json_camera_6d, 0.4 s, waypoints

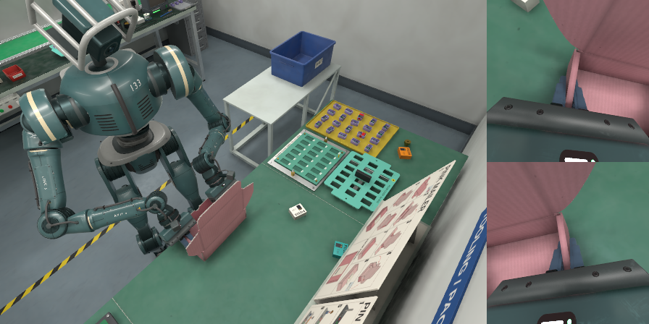R -160 294 1000, 55 80 24, -64 59 -49, 9. L -26 170 1104, 55 80 26, -64 60 -49, 9. Base. Camera 1755, -6 -67 -74
{"right": {"position": [-0.160, 0.294, 1.000], "rotation": [0.533, -0.112, -0.839, -0.645, 0.588, -0.489], "gripper": 0.009}, "left": {"position": [-0.026, 0.170, 1.104], "rotation": [0.540, -0.102, -0.835, -0.639, 0.596, -0.486], "gripper": 0.009}, "base": [0.000, 0.000, 0.000]}

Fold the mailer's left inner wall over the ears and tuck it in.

{"right": {"position": [-0.141, 0.307, 0.992], "rotation": [0.527, -0.107, -0.843, -0.655, 0.582, -0.483], "gripper": 0.030}, "left": {"position": [-0.002, 0.185, 1.091], "rotation": [0.534, -0.110, -0.838, -0.643, 0.590, -0.488], "gripper": 0.030}, "base": [0.000, 0.000, 0.000]}
